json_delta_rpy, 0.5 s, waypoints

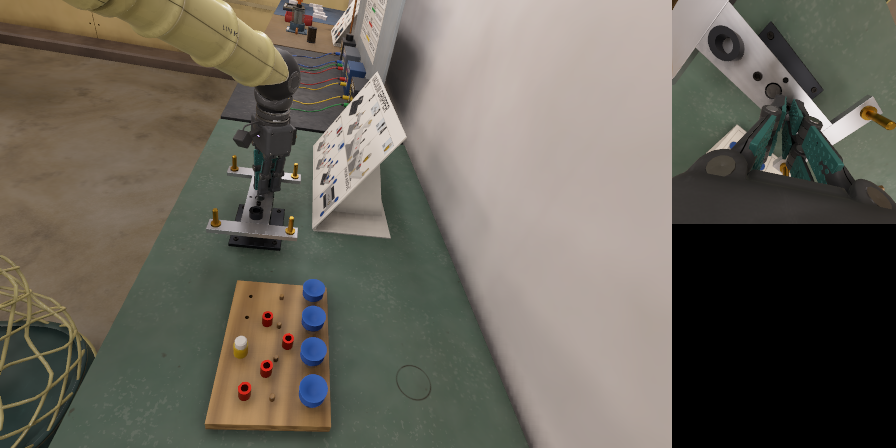R 776 71 954, -2 0 -100, -44 90 1, 8. Camera 762 -584 1390, 21 75 -62, 98 -13 17

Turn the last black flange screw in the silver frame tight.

{"arm": {"position": {"x": -2.7, "y": -14.7, "z": -0.3}, "rotation": {"roll": -0.9, "pitch": -1.0, "yaw": -68.9}, "grip": 0.00}}
